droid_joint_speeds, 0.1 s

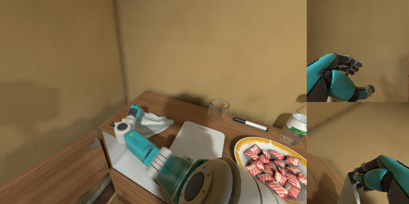R joints 32 28 0 60 -67 -60 92, 402 -464 857, 24 -77 -59, 17 -57 81, 0, tips 9 35 81, 13 36 84, 3 33 84, -8 29 80, -17 30 72. L joints -19 19 5 106 65 3 5, 339 210 792, 76 -44 -47, -64 -63 -44, 35, tips 10 -9 82, 14 -53 83, 2 -54 83, -8 -54 80, -18 -55 72. Torso joints 313. Head -60 33. Camera 90 -78 1223, 42 -73 -55, -87 -50 0

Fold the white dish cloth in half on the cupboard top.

[0.00, 0.01, 0.00, -0.01, 0.00, 0.01, 0.01, 1.00, 0.000, 0.000, 0.000, 0.000, 0.000, 0.000, 0.000, 0.000, 0.000, 0.000, 0.000, 0.000, 0.000, 0.000, 0.000, 0.00, 0.00, 0.00, 0.00, 0.00, 0.00, 0.00, 0.45, 0.000, 0.000, 0.000, 0.000, 0.000, 0.000, 0.000, 0.000, 0.000, 0.000, 0.000, 0.000, 0.000, 0.000, 0.000, 0.000, 0.00, 0.00]
